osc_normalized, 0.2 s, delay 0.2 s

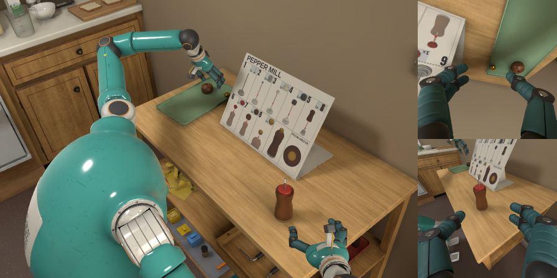R 470 -319 158, 25 89 -37, 96 -27 0, 80, tips 0 -49 146, 12 48 147, -12 48 147. L 480 457 158, 34 19 -92, -52 85 -1, 67, tips 0 42 145, 12 -42 147, -12 -41 146. Base. Camera 92 -820 960, 21 74 -64, 94 -33 -8

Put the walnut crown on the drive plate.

[0.000, 0.000, 0.000, 0.000, 0.000, 0.000, -0.27, 0.000, 0.000, 0.000, 0.000, 0.000, 0.000, 0.000, 0.000, 0.000, 0.018, 0.328, -0.093, -0.003, -0.009, 0.116, -0.06, 0.000, 0.000, 0.000, 0.000, 0.000, 0.000, 0.000, 0.000, 0.000, 0.000, 0.000, 0.000]
